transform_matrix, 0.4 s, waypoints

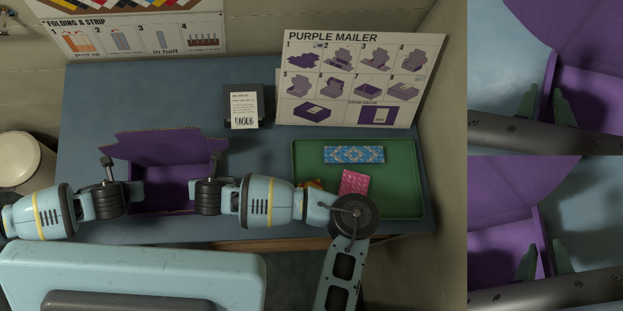R 526 -83 880, 41 1 -91, 2 -100 0, 27. L 525 145 879, 40 1 -92, 2 -100 -1, 27. Base. Camera 257 -141 1945, 30 0 -95, -4 -100 -1
right matrix: 0.912 0.025 0.410 0.526 0.023 -1.000 0.009 -0.083 0.410 0.001 -0.912 0.880; gripper: 0.027
left matrix: 0.917 0.016 0.400 0.525 0.011 -1.000 0.014 0.145 0.400 -0.009 -0.917 0.879; gripper: 0.027
base: 0.000 0.000 0.000

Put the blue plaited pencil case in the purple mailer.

right matrix: 0.976 0.041 0.216 0.509 0.040 -0.999 0.008 -0.112 0.216 0.001 -0.976 0.937
left matrix: 0.984 0.094 0.153 0.512 0.108 -0.991 -0.084 0.157 0.144 0.099 -0.985 0.932
